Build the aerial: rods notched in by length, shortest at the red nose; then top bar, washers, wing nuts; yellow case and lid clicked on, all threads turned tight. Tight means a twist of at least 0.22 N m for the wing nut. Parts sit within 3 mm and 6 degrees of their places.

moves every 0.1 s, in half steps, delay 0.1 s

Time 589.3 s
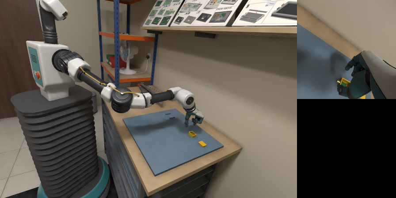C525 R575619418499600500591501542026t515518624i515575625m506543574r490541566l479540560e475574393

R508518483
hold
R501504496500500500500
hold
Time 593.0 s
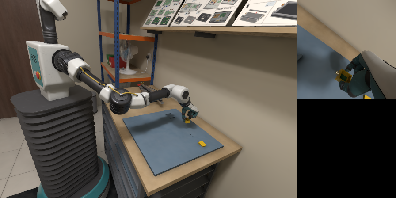C525 R569615433500600500590500543011t515528624i515565625m506544563r490541557l478542552e473576390

R458456592500504500500
R461458589500504500500
R466466572
R475476553501502501500
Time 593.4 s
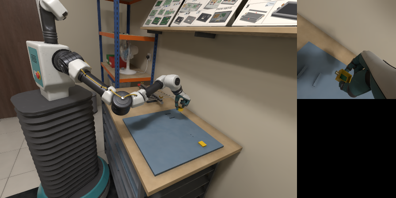C525 R560606452500600499591500540011t515528624i515565625m506545562r490542556l478542551e474582399

R484488529
R493496510
hold
hold
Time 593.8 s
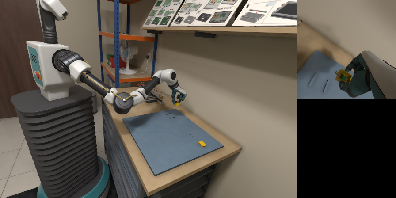C525 R557603460500600500592500539011t515528624i515565625m506545562r490542556l478542551e474586406

hold
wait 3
R500504494
hold
hold
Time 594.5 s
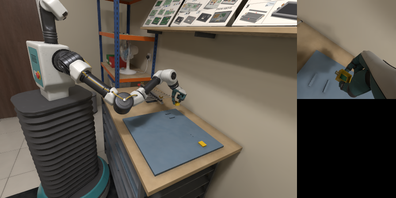C525 R557603460500600500592500540011t515528624i515565625m506545562r490542556l478542551e474586406

hold
R500502497 B501501505
B503505519
B506510537
B509514552
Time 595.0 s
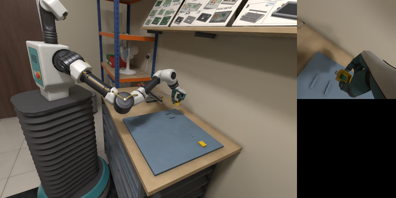C525 R556603464500600500591500541011t515528624i515565625m506545562r490542556l478542551e475586408

B510516557
B510515553
B508511541
B504506522
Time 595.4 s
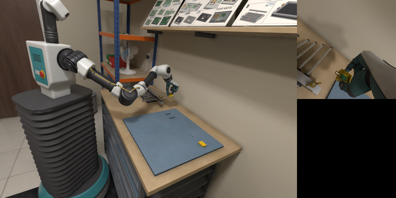C525 R550603500500600500584500555011t515528624i515565625m506545562r490542556l478542551e477586431

hold
hold
hold
hold
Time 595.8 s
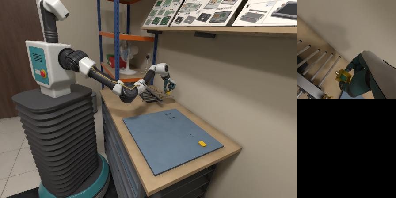C525 R547603507500600500582500558011t515528624i515565625m506545562r490542556l478542551e478585436

hold
hold
hold
hold
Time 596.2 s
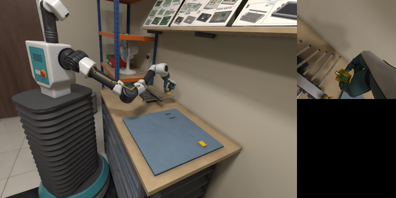C525 R547603508500600500582500558011t515528624i515565625m506545562r490542556l478542551e478585436

R494490503
R485478516
R467474541500502500500
R451484564
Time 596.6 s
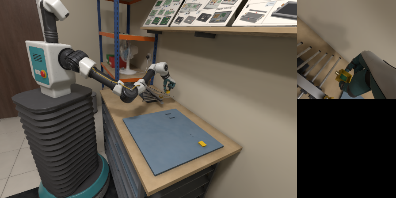C525 R546600509500600500582500558011t515528624i515565625m506545562r490542556l478542551e478586439

R439492580500504500500
R435494587500504500500
R435496584500504500500
R435496587500504500500
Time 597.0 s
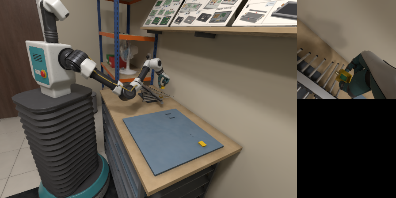C525 R535598525500600500583500555011t515528624i515565625m506545562r490542556l478542551e471593458

R435498587
R435498587500502500500
R435498587500504500500
R435498587
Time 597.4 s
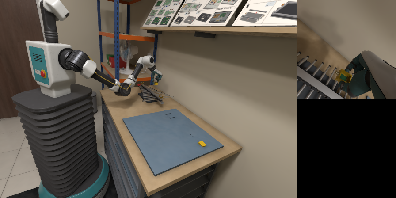C525 R522596543500600500584500554011t515528624i515565625m506545562r490542556l478542551e460596480

R435498587500504500500
R435498587
R435496587500504500500
R436498586501504499500
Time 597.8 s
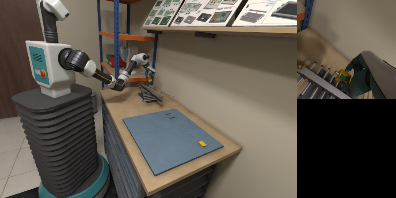C525 R508596562500600500586500551011t515528624i515565625m506545562r490542556l478542551e446593497

R435500587
R436508586501504501500
R439526580501504501500
R449552567500504500500
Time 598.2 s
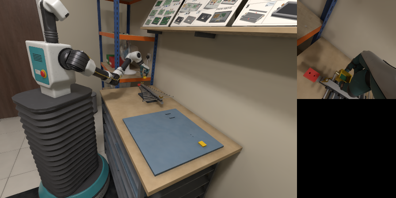C525 R495595580500600500587500549011t515528624i515565625m506545562r490542556l478542551e435586509

R465574544
R484582520501502499500
R494572503503502500500
R500548497
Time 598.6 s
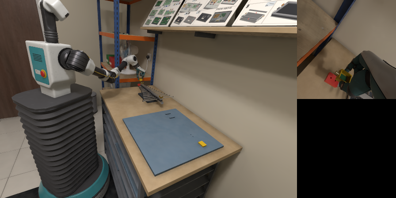C525 R487608591500600499588500548011t515528624i515565625m506545562r490542556l478542551e428585512

R501522496
hold
hold
hold
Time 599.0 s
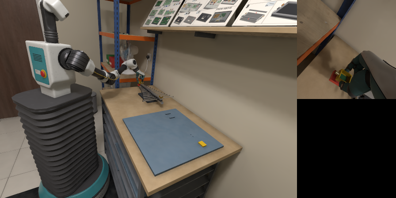C525 R487614592500600500588500547011t515528624i515565625m506545562r490542556l478542551e427587511

R501504496
R501506499
R500510500500500503500
R501510499
R501512496500500500500
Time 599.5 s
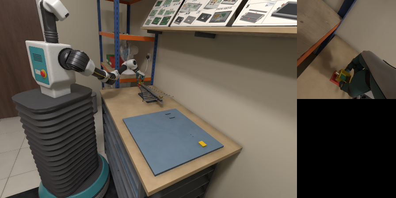C525 R487616592499600500588501547011t515528624i515565625m506545562r490542556l478542551e427587511

R501512496
R498514496
R500500494
hold
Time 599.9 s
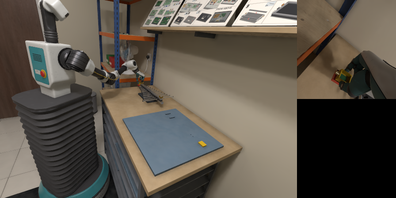C525 R487618592500600500588500547011t515528624i515565625m506545562r490542556l478542551e427587511

hold
hold
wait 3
R501492496
R501486496
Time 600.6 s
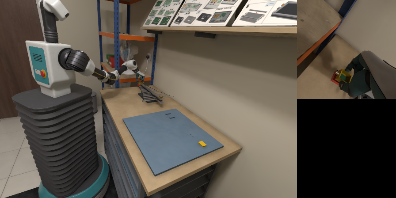C525 R487617592500600500588500547011t515528624i515565625m506545562r490542556l478542551e427587511

R501486496
hold
hold
hold
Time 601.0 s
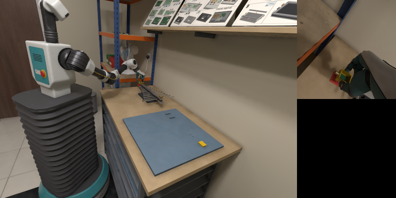C525 R487614592500600500588500547011t515528624i515565625m506545562r490542556l478542551e428587512

hold
hold
R500500494
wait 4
R500506497
R500510497
R500512497
R501512496
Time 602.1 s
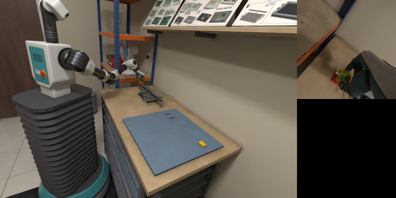C525 R487615592500600500588500547011t515528624i515565625m506545562r490542556l478542551e427587512

R500514494
R501514493
hold
R501504496
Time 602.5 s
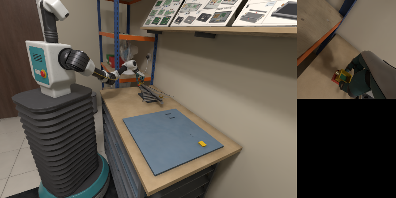C525 R487618592500600500588500547011t515528624i515565625m506545562r490542556l478542551e427588511

hold
R500500494
hold
hold
hold
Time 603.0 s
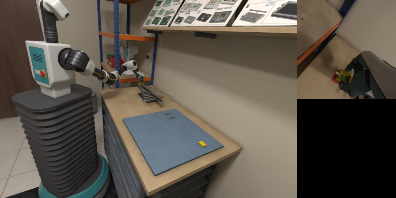C525 R487618592500600500588500547011t515528624i515565625m506545562r490542556l478542551e427588511

hold
R501502496
hold
R501504496
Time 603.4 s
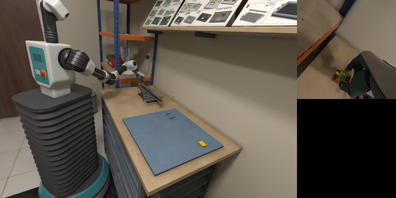C525 R487618592500600500588500547011t515528624i515565625m506545562r490542556l478542551e427588511

R501506496
R501510496
R501512496
R500514494
R500518494
R500520494
R500522494
R500526494
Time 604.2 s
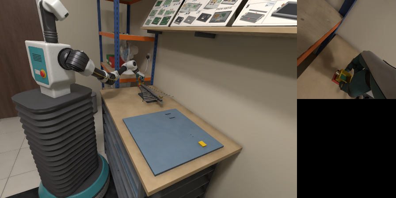C525 R487618593500600501588499547011t515528624i515564625m506545562r490542556l478542551e427588511

R500528494
R500530494
R500532494
R501502496500500500500
R501502496499500501500
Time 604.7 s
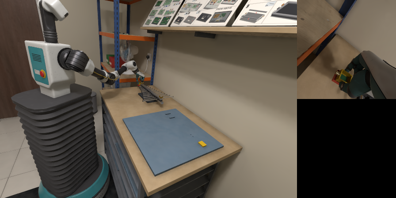C525 R487618593500600501588499547012t515527624i515564625m506545562r490542556l478542551e427587511

hold
hold
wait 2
R500500494500498500500
R500494494
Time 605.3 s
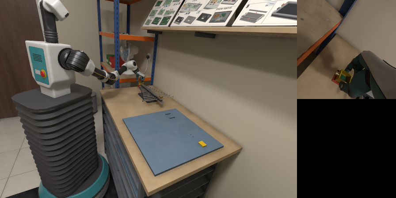C525 R488618593500600500588500547012t515527624i515563625m506545562r490542556l478542551e427587511

hold
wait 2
Rt501516496i503484495
Rt500499500i500499500
Rt500498500i500502500
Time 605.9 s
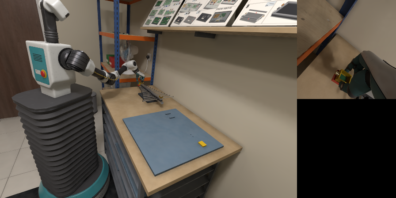C525 R487618593500600500588500548012t515527624i515564625m506545562r490542556l478542551e427588511

Rt500496500i500504500
Rt500492499i500509499m500500502r500499502l500499501
Rt500493500i500509500m500499507r500497503l501498505
Rt500497500i500505500m500498508r500499506l500499503
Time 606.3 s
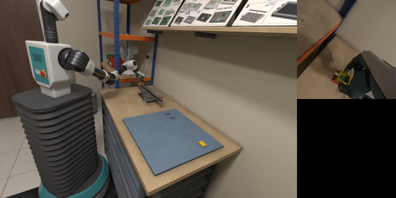C525 R487617593500600500588500548020t515522624i515569626m506545563r490542556l478542551e427587511

Rm500499507r500499504l501498503
R500494494m500500505r500500503l501498503
R500482494r500500502
R500468494r500500502
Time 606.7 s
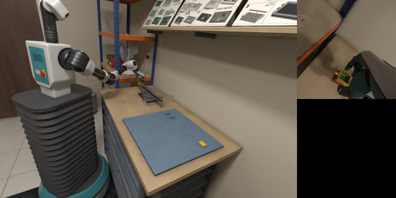C525 R487617592500600500588500548025t515519624i515575626m506543572r490540562l479539556e427587511

R501456496r500500502l500500502
R501456496m500500501r500500502
R501464496
R498478496r500500501l500501501
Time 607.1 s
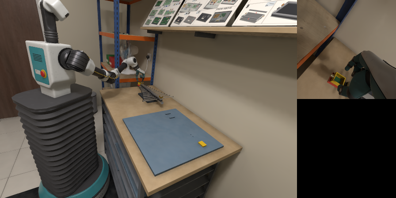C525 R487609592500600500588500548025t515519624i515575626m506543574r491540565l479538559e428585513

hold
hold
hold
hold
hold
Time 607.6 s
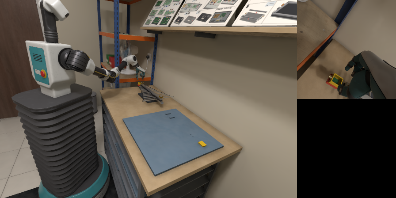C525 R487606593500600500588500548025t515519624i515575626m506543574r491540566l479539560e428584513

Rt500499500i500501500
Rt499493501i499509501
Rt499482502i499520501
Rt500476500i500525499
Rt501477498i501520497
hold
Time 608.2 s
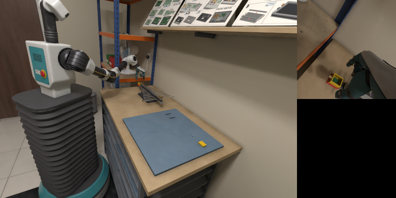C525 R487606593500600500588500548053t514501626i514595626m506543574r491540566l479539560e428584513

hold
hold
hold
R501490496t500515501i500488501
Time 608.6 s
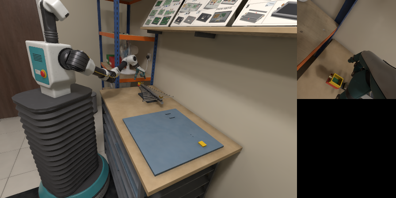C525 R487606593500600500588500548071t515488623i515605624m506543574r491540566l479539560e428584513

R501482496t500516500
R501482496t500514497i500488499
Rt500509492i500488488
Rt500512485i500487483
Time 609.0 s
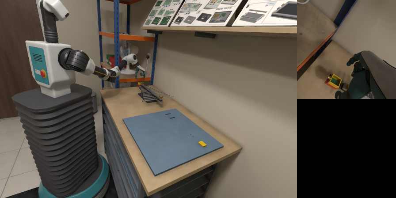C525 R487603593500600500588500548046t516505622i515589624m506543574r491540566l479539560e428582514

Rt501510486i501490486
Rt500505496i500500501
Rt500510495i501491496m500500498r500501498l500500498
Rt499501500i500498498m500501500r499500500l500500499 B499497497
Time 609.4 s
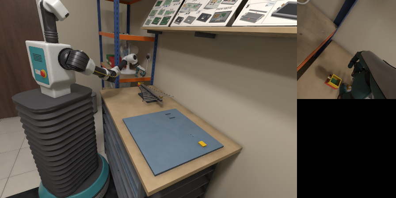C525 R487603593500600500588500548029t516516610i516579612m506543574r491540566l479539560e428582514

Rt500506499i501492495m500500498r500500498l500500498 B494490487
Rt501498499i500502500m500500501r500500501l500500501 B488480473
Rt501499498 B483470461
Rr500500502 B480464453
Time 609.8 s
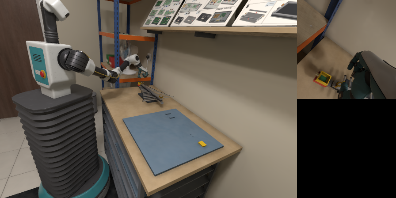C525 R497603582500600500590500543022t516521607i517572607m506543573r490540565l478539559e433582508

R503502491 B478462451
B478463455
B484471464
B491483477
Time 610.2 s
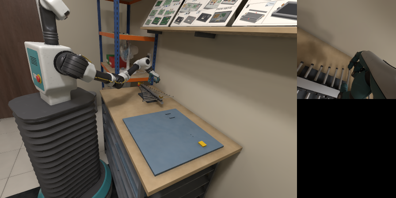C525 R522603546500600501595500531025t517519606i516574608m506543574r490540566l478539560e447582484

hold
hold
hold
hold
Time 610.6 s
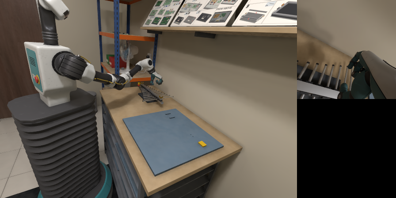C525 R525603540500600500596500528025t517519606i516574608m506543574r490540566l478539560e451581477

hold
hold
hold
R504502484
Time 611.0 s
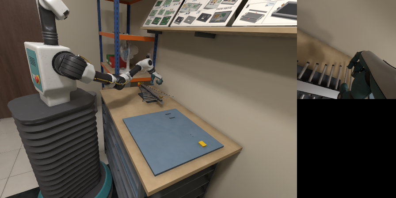C525 R525603540500600500596500528025t517519606i516574608m506543574r490540566l478539560e451581477

R513506463
R527512433499498499500
R537514414499496499500
R542516400499496499500
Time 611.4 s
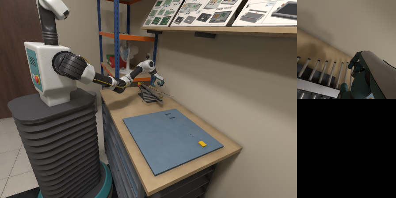C525 R529605531500600500596500529025t517519606i516574608m506543574r490540566l478539560e452586473

R542516394497496500500
R543518392497496500500
R544518394497496500500
R544518391499496499500
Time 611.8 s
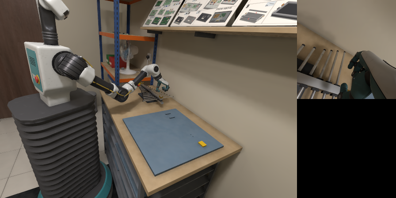C525 R538608510501600499595500532025t517519606i516574608m506543574r490540566l478539560e458596460

R543516392499496499500
R543518392497496500500
R543518392497496500500
R544516394
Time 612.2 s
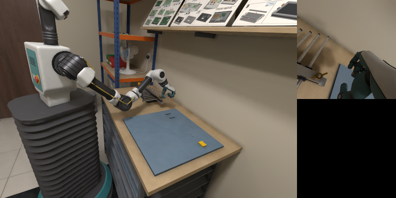C525 R547612488501600497594500535025t517519606i516574608m506543574r490540566l478539560e467602442

R543516395499496499500
R544516394499496499500
R543518392499496499500
R544518391499496499500
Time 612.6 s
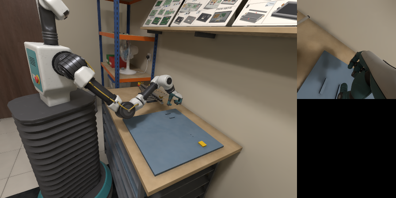C525 R557615466502600496593500537025t517519606i517574608m506543574r490540566l478539560e474602419

R543516392499496499500
R544516394499496499500
R544518394
R544518394499496499500
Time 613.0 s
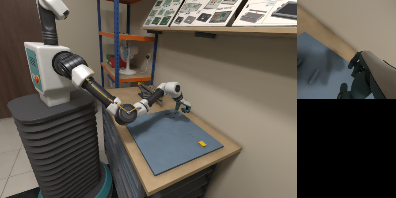C525 R566618445502600495592500540025t517519606i517574608m506543574r490540566l478539560e478595396

R543516392499496499500
R543516392499496499500
R544518394499496499500
R544518394
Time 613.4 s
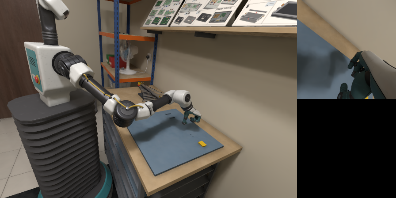C525 R575622422503600494590500543025t517519606i517574608m506543574r490540566l478539560e480584379

R542518397499496499500
R540520401497496497500
R538522412
R525524438
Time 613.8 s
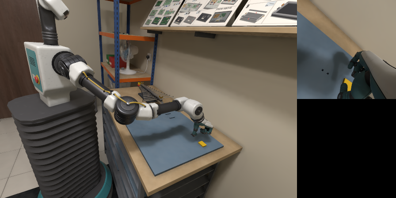C525 R584626402504600493589500545025t517519606i517574608m506543574r490540566l478539560e482577376

R512522470
R501514490497500500500
hold
hold
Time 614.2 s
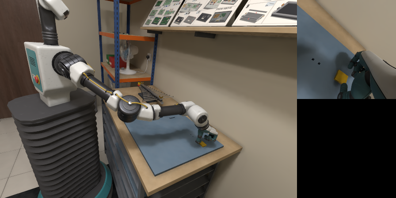C525 R587629395504600493589500545025t517519606i517574608m506543574r490540566l478539560e484578380

hold
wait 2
R496500504
hold
R496500504
